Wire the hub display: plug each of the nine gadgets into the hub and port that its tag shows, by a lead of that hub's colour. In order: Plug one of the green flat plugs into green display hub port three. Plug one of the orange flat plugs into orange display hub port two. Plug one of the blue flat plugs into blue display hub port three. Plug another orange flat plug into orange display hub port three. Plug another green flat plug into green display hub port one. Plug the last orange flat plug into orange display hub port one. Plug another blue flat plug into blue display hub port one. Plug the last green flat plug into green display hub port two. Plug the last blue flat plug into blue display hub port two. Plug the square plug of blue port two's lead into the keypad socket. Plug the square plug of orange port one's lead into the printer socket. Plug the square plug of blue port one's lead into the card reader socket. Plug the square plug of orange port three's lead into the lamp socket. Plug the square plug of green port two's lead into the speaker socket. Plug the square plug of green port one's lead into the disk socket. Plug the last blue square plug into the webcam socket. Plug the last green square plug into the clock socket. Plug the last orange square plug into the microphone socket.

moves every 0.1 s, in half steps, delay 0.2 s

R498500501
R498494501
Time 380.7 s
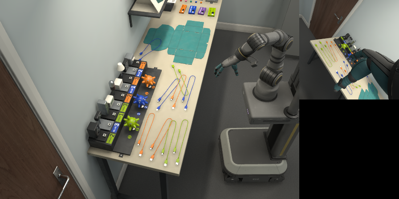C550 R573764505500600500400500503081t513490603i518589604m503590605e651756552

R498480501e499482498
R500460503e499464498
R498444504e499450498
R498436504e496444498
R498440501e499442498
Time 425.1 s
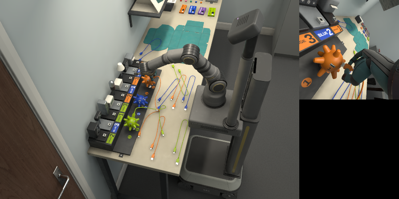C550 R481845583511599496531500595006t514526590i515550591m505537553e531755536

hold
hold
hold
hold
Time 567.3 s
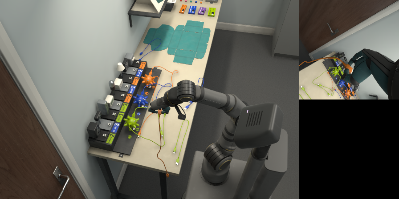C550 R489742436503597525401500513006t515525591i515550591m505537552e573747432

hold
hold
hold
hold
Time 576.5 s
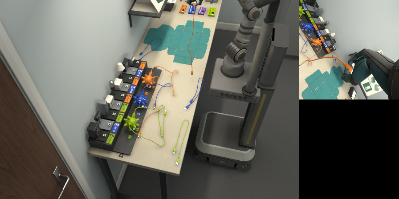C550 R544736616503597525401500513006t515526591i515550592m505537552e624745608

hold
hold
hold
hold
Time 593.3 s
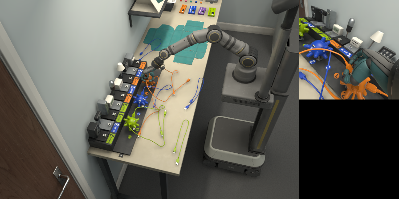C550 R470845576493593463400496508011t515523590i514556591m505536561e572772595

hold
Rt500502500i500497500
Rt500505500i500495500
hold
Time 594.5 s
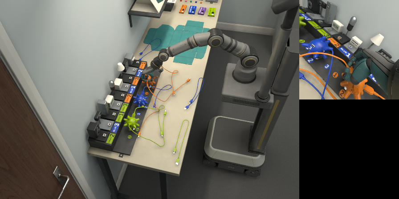C550 R470843574496596474401499513000t515529590i516546592m505536562e572771586

Rt501511494i502490493m500500497
Rt502515491i503487490
R502500503t502513493i503488492m500500497
R501500504498500501500t501509496i501491495m500500497
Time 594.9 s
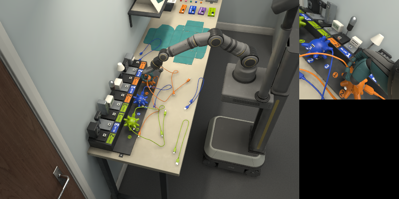C550 R470843574496596474401499513000t515530590i516545592m505536560e572771586

R502502506496500501500t501507497i501493496
R501502509i501492496m500500497
R501504509496500498500
R501504509t501509495i502491494m500500497
R501506512497500500500t501511494i502490493
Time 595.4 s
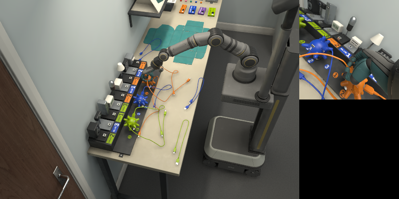C550 R470843574496596472401499513000t515530590i516544592m506536557e572771587

R502508513t501512493i502489492m500501498
R502510516t501514492i502487491
R503512518t501515491i502486490m500501499
R504514519
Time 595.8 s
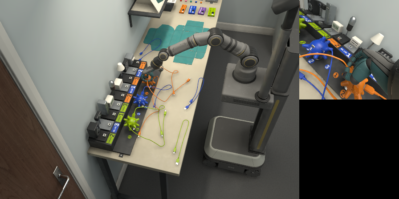C550 R470843574496596471401499512000t515530590i516544592m506537554e571771588

R504516522
R502518523t501515492i502486491
R503518525
R504518526
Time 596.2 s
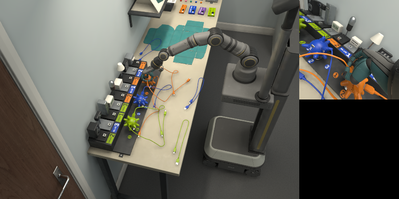C550 R470843575495595471401499512000t516530590i517544591m506538553e572771588

R504518526
R504516522
hold
hold
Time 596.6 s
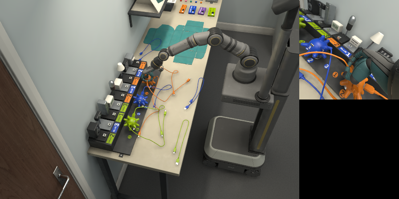C550 R470844575495595470401499512000t516531590i516544591m506538553e571771589

R502510513
R500504507t501510494i502489493
R501504504t500504498i500496498
Rt500499500i500501500
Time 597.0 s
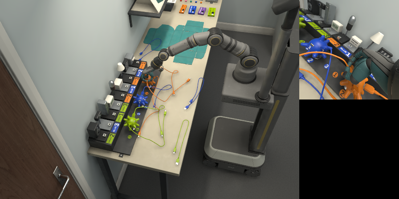C550 R470844575495595471401499512000t516531590i516544591m506538553e571771589

Rt500499500
Rt500498500i500502500
Rt500497500i500503500
Rt500493502i500508501m500500501
Rt498488500i498516501m500499505
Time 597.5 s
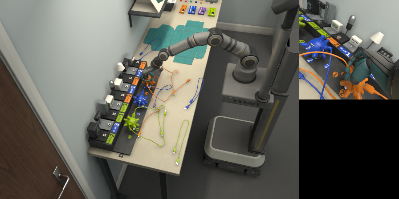C550 R470844575496596471401499513000t516529589i516545591m506538553e571771588

Rt498489502i497518501m500498506
Rt499495500i497512500m500499506
Ri499502500m500500505
Rt500501500i500497500
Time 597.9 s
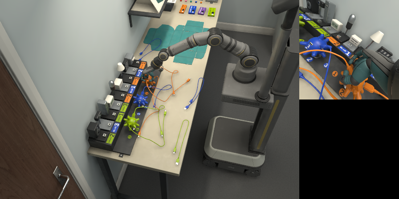C550 R470844576496596471401500513017t514519590i515559591m506536557e571772588

hold
hold
R502494503
R508470511503494498500
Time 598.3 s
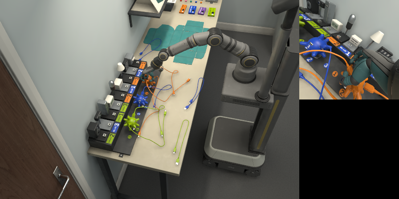C550 R470844576496596471401500513018t514518591i514560591m506536562e571771588

R519446516508486497500
R550440494517462493500
R580448464527438490500
R598468441533416488500
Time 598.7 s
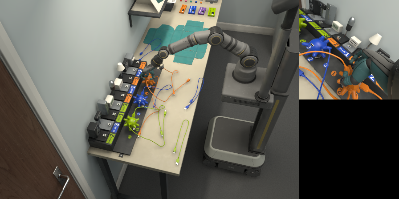C550 R472840577498596473400500508018t514518591i514560591m506536562e572770589

R601480431535404490500t500501500i500499501
R598492434531398492500t500503499i501497499
R592496436527396493500t500501500i500499500
R590498440522394496500
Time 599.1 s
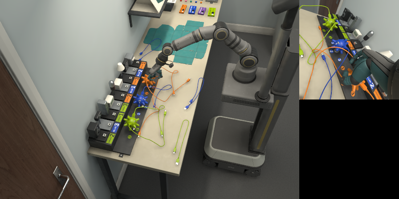C550 R486834569511599492406508467017t514519591i514560592m506536562e578763589

R586498442517394500500
R586500445510394503500
R584502446505392506500e510490507
R584506446499392508500
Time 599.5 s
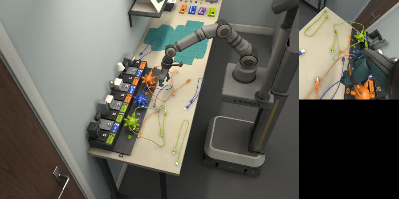C550 R500834560511599511438516423015t514520591i514559591m506536562e581760590

R586510448494394512500
R587520449489396515500
R585530453483396517500
R580552457478398521500
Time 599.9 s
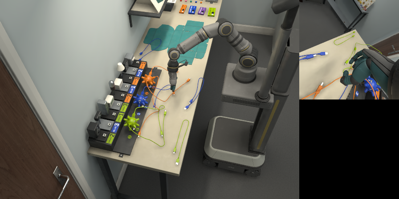C550 R513835551498599514489514402015t514520591i514559591m506536562e583758592

R574570459474400522500
R566588465471408521500
R556596472471420521500
R539592482477442516500
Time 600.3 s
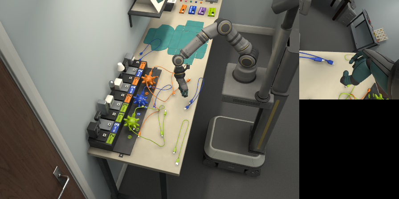C550 R525844544483599498542505409015t514520591i514559591m506536562e583760596

R523580488485464511500
R511556495
R506536498
R503518500
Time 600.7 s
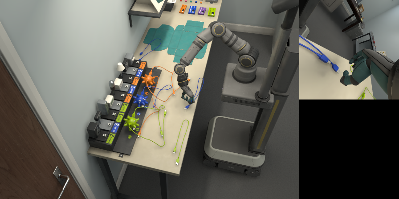C550 R530858540478596481568500426015t514520591i514559591m506536562e576768602

hold
hold
hold
hold
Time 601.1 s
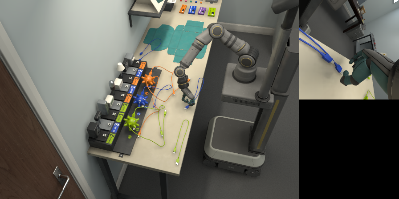C550 R531861540478595480569500428015t514520591i514559591m506536562e574771602

R498518504498500501500
R497536507
R497548507
R499548506
R501538504
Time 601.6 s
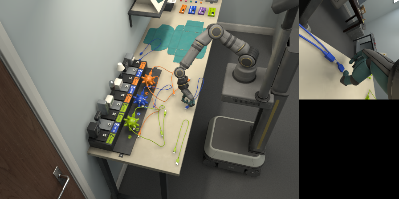C550 R531864540478595479569500428015t514520591i514559591m506536562e574773602

R500526503
R501516502
Rt500502500i500497500
Rt500504500i500496501
